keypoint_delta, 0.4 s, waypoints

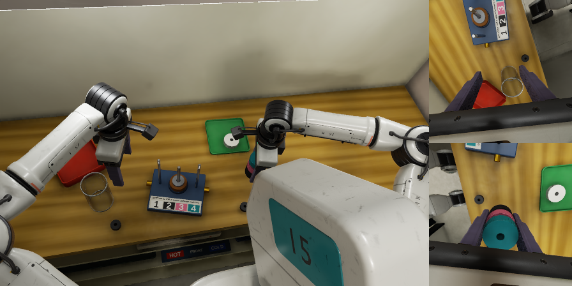R 210 863 454, 0 100 0, 8 0 100, 51. L -150 791 409, 0 100 0, -8 0 -100, 82. Camera 990, 9 85 53, 99 -11 0

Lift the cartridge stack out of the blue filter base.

R515587500500499505499499496 L599500524502500507501501492
